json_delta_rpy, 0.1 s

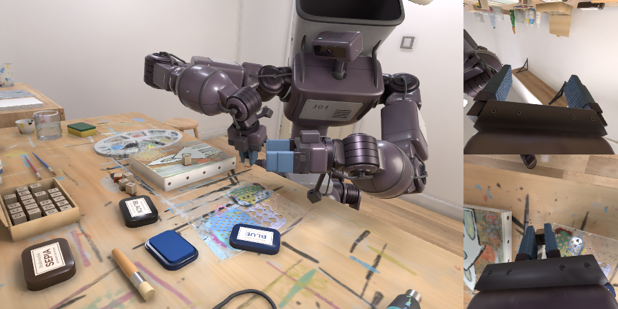R 563 -294 70, -31 16 -94, 45 90 1, 16. L 776 -260 164, -7 -99 -10, 99 -8 10, 94. Camera 1346 -337 382, -93 -1 -37, -3 100 6

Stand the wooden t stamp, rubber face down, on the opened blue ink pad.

{"right": {"position": {"x": 19.5, "y": -8.1, "z": 3.8}, "rotation": {"roll": 0.0, "pitch": 0.0, "yaw": -3.7}, "grip": 0.00}}
